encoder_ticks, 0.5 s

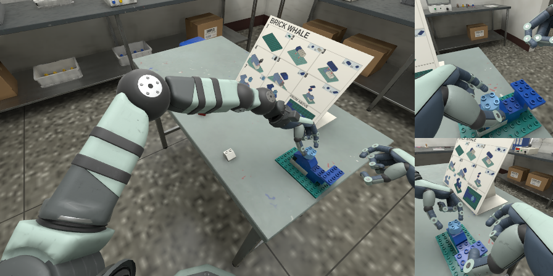R joints 153 84 39 125 40 -5 -20, 471 -238 949, 10 71 -70, 99 -13 0, 28, tips 13 11 91, 13 67 91, 5 37 62, -8 34 56. L joints 111 6 52 72 -2 -29 -12, 533 -148 902, -46 -54 -70, -77 63 2, 25, tips 14 -13 105, 13 -64 105, 5 -37 55, -8 -35 49. Torso joints 603. Base. Camera 128 22 1333, 62 21 -76, 32 -95 0
3794,2999,2495,3471,2508,1994,1824,28,13,11,91,13,67,91,5,37,62,-8,34,56,3307,2114,2645,2867,2023,1717,1916,25,14,-13,105,13,-64,105,5,-37,55,-8,-35,49,603,0,0,2048

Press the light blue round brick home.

3794,2999,2495,3470,2509,1993,1824,28,13,12,91,13,67,91,5,37,62,-8,34,56,3322,2155,2662,2944,2047,1752,1895,28,13,-11,105,13,-67,105,5,-37,62,-8,-34,55,603,0,0,2048
